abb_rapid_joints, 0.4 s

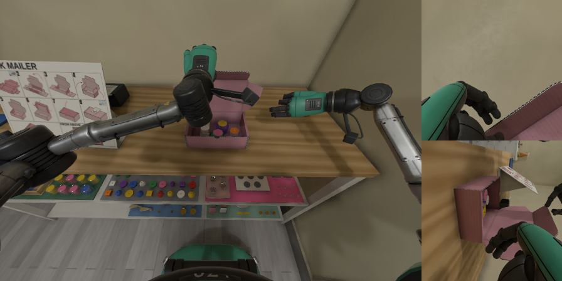R joints 26 48 -3 102 94 -67 -106, 562 -259 125, 76 18 -62, -20 98 4, 42, tips 15 18 124, 23 75 125, 6 75 126, -10 40 66, -21 39 60. L joints 75 30 -71 122 -11 -85 73, 563 5 264, 79 -2 -61, -61 4 -79, 18, tips 15 -30 124, 24 -64 126, 6 -63 125, -10 -40 64, -22 -40 58. Torso joints 242. Base. Head 0 41. Camera 139 0 441, 66 0 -75, 0 -100 0
T_ROB_R: MoveAbsJ [26.4,47.9,-3.0,102.3,93.7,-67.4,-105.6], vmax, fine, tool0;
T_ROB_R: g_MoveTo 41.8;
T_ROB_R: Set_thumb [14.8,18.4,124.0];
T_ROB_R: Set_index [23.4,75.4,125.3];
T_ROB_R: Set_middle [6.3,75.1,125.5];
T_ROB_R: Set_ring [-9.6,40.2,65.9];
T_ROB_R: Set_little [-21.3,39.1,59.6];
T_ROB_L: MoveAbsJ [75.0,30.1,-70.9,121.8,-10.6,-84.7,72.7], vmax, fine, tool0;
T_ROB_L: g_MoveTo 18.1;
T_ROB_L: Set_thumb [15.1,-30.4,124.3];
T_ROB_L: Set_index [24.2,-63.6,125.7];
T_ROB_L: Set_middle [6.0,-63.4,125.4];
T_ROB_L: Set_ring [-9.7,-40.3,64.0];
T_ROB_L: Set_little [-21.7,-39.7,57.7];
Set_torso [241.6];
Set_base [0.0,0.0,0.0];
Set_head [0.1,41.2];

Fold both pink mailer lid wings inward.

T_ROB_R: MoveAbsJ [26.4,48.0,-2.9,102.4,93.8,-67.5,-105.5], vmax, fine, tool0;
T_ROB_R: g_MoveTo 41.9;
T_ROB_R: Set_thumb [14.9,18.2,124.0];
T_ROB_R: Set_middle [6.3,74.6,125.5];
T_ROB_R: Set_ring [-9.7,40.1,65.2];
T_ROB_R: Set_little [-21.1,39.3,59.5];
T_ROB_L: MoveAbsJ [80.6,47.7,-68.8,129.4,14.0,-64.9,52.9], vmax, fine, tool0;
T_ROB_L: g_MoveTo 18.6;
T_ROB_L: Set_thumb [15.3,-30.4,124.3];
T_ROB_L: Set_middle [5.2,-63.2,125.3];
T_ROB_L: Set_ring [-9.7,-40.3,65.5];
T_ROB_L: Set_little [-20.8,-38.6,60.0];
Set_torso [240.4];
Set_base [-0.1,0.1,0.0];
Set_head [-0.1,41.2];
